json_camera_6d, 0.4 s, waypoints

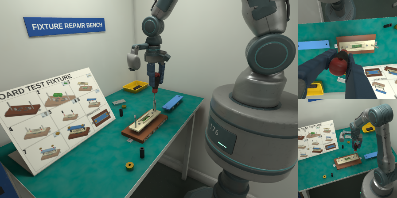R 19 -73 783, 0 90 43, -80 26 -54, 30. Base. Camera 483, 0 -90 -43
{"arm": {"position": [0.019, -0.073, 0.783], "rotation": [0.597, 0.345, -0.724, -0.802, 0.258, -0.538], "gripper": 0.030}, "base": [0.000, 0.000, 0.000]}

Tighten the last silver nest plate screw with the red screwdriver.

{"arm": {"position": [0.022, -0.074, 0.783], "rotation": [0.999, 0.013, -0.031, -0.034, 0.428, -0.903], "gripper": 0.021}, "base": [0.000, 0.000, 0.000]}
